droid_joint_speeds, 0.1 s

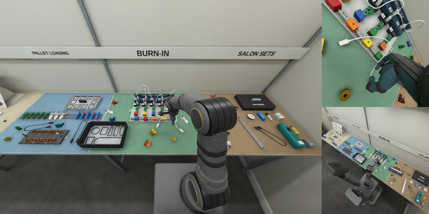R joints -11 22 4 112 -23 41 34, 431 70 71, -46 -14 -88, 89 -14 -44, 14, tips 14 21 90, 14 58 92, 5 37 62. Torso joints 548. Base. Head 0 48. Camera 18 159 699, 67 0 -74, 0 -100 0

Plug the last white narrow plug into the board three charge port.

[0.38, -0.11, 0.33, 0.07, 0.43, -0.30, -0.96, 0.82, 0.000, 0.000, 0.000, 0.000, 0.000, 0.000, 0.000, 0.000, 0.000, 0.000, 0.000, 0.000, 0.00, 0.00, 0.00]
